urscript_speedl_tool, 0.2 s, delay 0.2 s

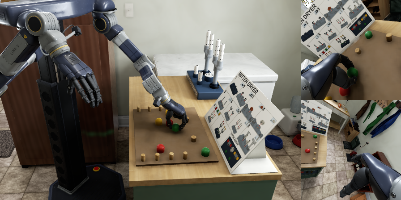R -202 386 731, 0 100 0, 86 0 -52, 96, tips 15 -12 123, 21 106 124, 4 106 125, -13 107 122, -28 104 102. L 124 712 1045, 0 100 0, -100 0 9, 27, tips 15 -26 124, 23 -68 125, 6 -68 125, -10 -41 58, -21 -40 53. Base. Camera 756, 0 48 88, 100 -1 0

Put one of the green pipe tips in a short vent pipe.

speedl(in_tool([0.000, 0.000, 0.000, 0.00, 0.00, 0.00]), a=5) # right
rq_move(0) # right
set_thumb([0.000, 0.000, 0.000]) # right
set_index([0.000, 0.000, 0.000]) # right
set_middle([0.000, 0.000, 0.000]) # right
set_ring([0.000, 0.000, 0.000]) # right
set_little([0.000, 0.000, 0.000]) # right
speedl(in_tool([-0.093, -0.016, -0.139, 0.00, -0.01, -0.08]), a=5) # left
rq_move(222) # left
set_thumb([0.000, 0.000, 0.000]) # left
set_index([0.000, 0.000, 0.000]) # left
set_middle([0.000, 0.000, 0.000]) # left
set_ring([0.000, 0.000, 0.000]) # left
set_little([0.000, 0.000, 0.000]) # left
set_base([0.000, 0.000, 0.00])
